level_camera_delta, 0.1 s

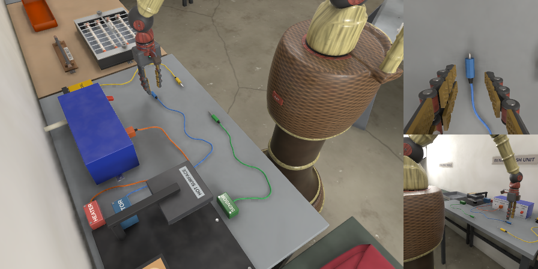R -200 739 869, 0 100 0, 81 0 59, 41. Base. Camera 802, -1 77 64, 100 1 0

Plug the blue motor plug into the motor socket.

R500503499 B500500500
